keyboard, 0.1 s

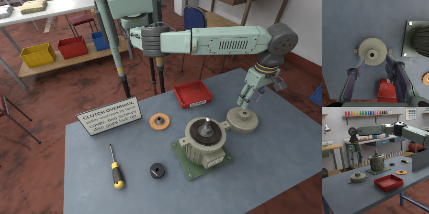R 318 472 441, 0 100 0, -93 0 -37, 55. Base. Camera 628, -6 74 67, 100 8 0

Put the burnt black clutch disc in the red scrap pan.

> a15 r20 s11 x3
